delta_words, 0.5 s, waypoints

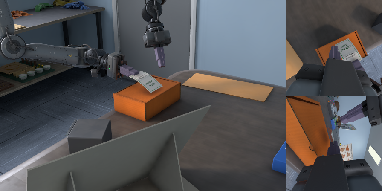R -47 506 1278, 78 14 -61, 11 -99 -9, 0. L 58 465 1272, 16 85 -51, -96 0 -29, 0. Base. Camera 631, -1 42 91, 100 3 0

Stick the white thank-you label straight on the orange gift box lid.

R left 7 down 31 near 2 ccw 1 close 1 L left 19 down 28 near 31 B500500500
